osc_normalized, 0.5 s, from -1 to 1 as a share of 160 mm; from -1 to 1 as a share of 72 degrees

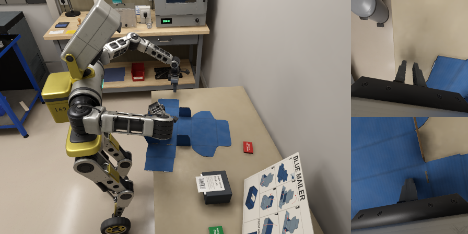R 401 -51 17, 31 -9 -95, -28 -96 0, 0. L 511 364 33, 0 0 -100, -28 -96 0, 18. Base. Camera 276 -885 945, 14 72 -68, 98 -19 0

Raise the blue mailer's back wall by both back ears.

[0.222, 0.121, 0.042, -0.003, 0.009, 0.072, 0.99, 0.045, -0.312, 0.342, 0.001, 0.008, 0.055, 0.42, 0.000, 0.000, 0.000]
